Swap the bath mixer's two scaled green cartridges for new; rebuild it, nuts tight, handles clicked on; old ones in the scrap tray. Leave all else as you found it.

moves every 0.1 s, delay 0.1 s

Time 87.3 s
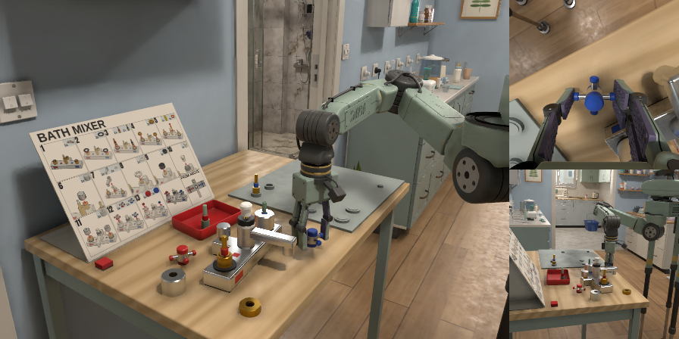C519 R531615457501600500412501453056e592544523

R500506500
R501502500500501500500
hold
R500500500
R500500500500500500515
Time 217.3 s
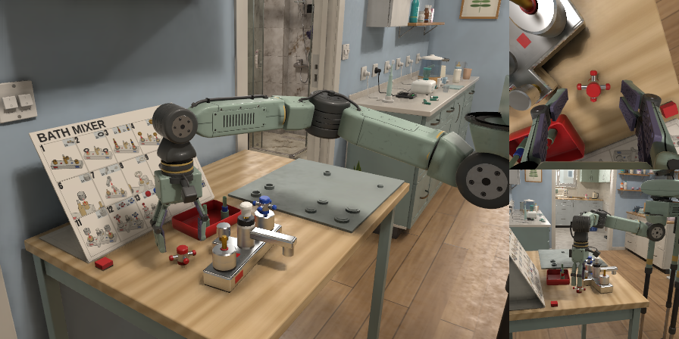C519 R461610446500600500410500456076e540552490

R500520501500500500487e499506501
R500516500
R500511499
R500505500
hold
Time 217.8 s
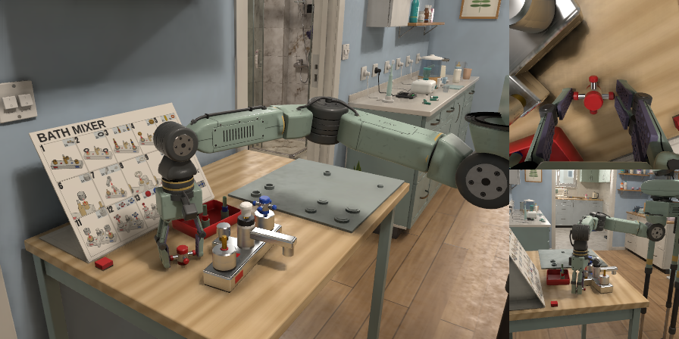C519 R461617446500600500410500456063e540555490

R500500500500500500460
R500500500500500500460
R500500500500500500460
R500500500500500500490
R500501500500500500490
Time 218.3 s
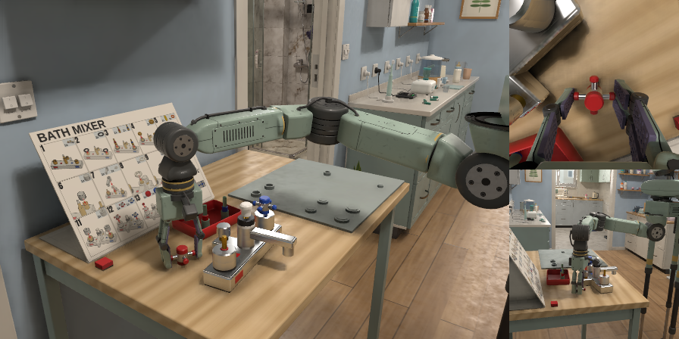C519 R461617446500600500410500456056e540555490

R500501500500500500490
hold
hold
R500488500500496500500
R501475499500492500500
R504463497500487500500e503481498
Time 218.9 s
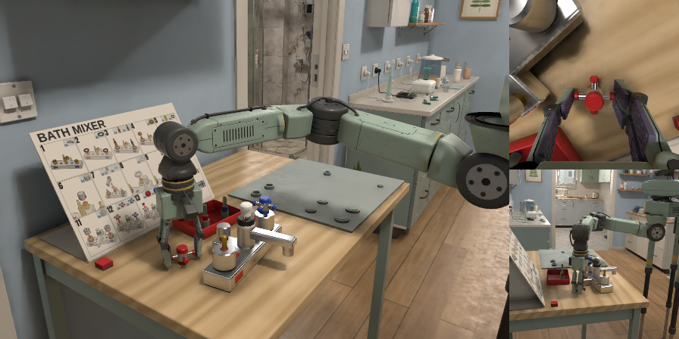C519 R461612446500600500413500451056e540553490

R508459495500484500500e504478498
R514460491500483500500e505481500
R519465487500482500500e506483502
R525472482501482500500e508485504
R531480479500482499500e508488505
